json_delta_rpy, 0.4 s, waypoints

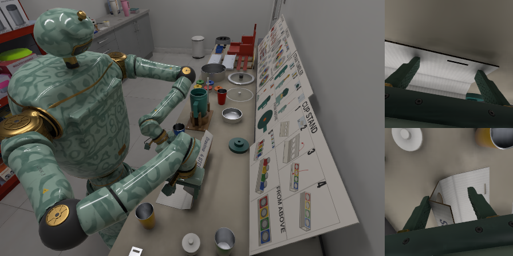R 501 -175 115, -8 1 -100, -100 3 8, 66. L 410 46 18, 59 -2 -81, 3 100 0, 100. Base. Camera 645 -521 698, -22 74 -64, 97 25 -5

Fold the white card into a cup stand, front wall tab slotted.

{"right": {"position": {"x": -51.4, "y": -0.7, "z": 16.0}, "rotation": {"roll": 0.2, "pitch": 18.5, "yaw": 0.1}}, "left": {"position": {"x": 2.0, "y": 1.4, "z": -8.1}, "rotation": {"roll": 0.4, "pitch": 0.9, "yaw": 0.2}}, "base": {"forward": 0.2, "left": -0.3, "turn_left": 0.0}}
